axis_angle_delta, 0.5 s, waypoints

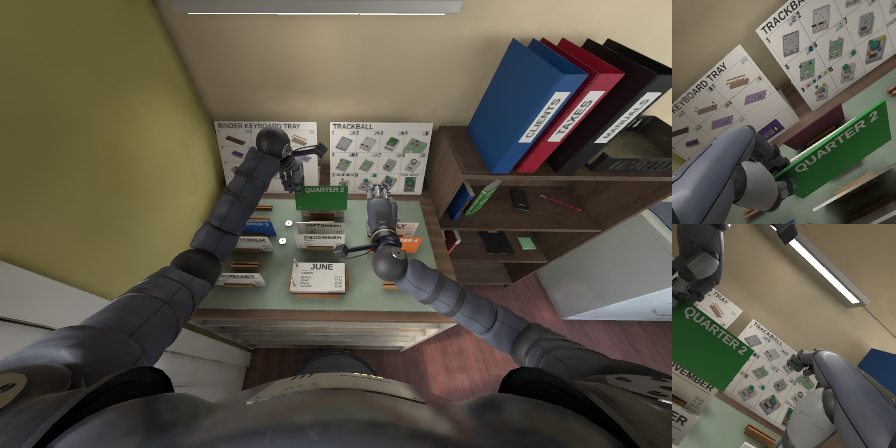R 530 -99 208, 63 -1 -77, 77 -1 63, 96, tips 15 -19 119, 21 113 120, 4 114 121, -13 114 118, -27 106 101. L 615 114 209, -20 -4 -98, -98 1 20, 0, tips 15 -39 124, 20 -53 126, 3 -53 125, -13 -48 122, -27 -50 109. Base. Head 0 54. Camera 123 0 716, 58 0 -81, 0 -100 0

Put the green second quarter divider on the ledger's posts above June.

right position: -1.5 8.9 2.2; rotation: -0.02 -1.00 0.00 21.0; thumb: 0.0 0.0 0.0; index: 0.0 0.0 0.0; middle: 0.0 0.0 0.0; ring: 0.0 0.0 0.1; little: -0.1 0.2 -0.2
left position: -0.7 -0.8 1.4; rotation: 0.00 1.00 0.00 14.2; thumb: 0.0 -1.3 -0.4; index: 0.0 0.9 -0.3; middle: 0.1 0.3 -0.2; ring: 0.0 -0.1 0.0; little: 0.0 -0.1 0.0
base: 0.0 0.0 0.0
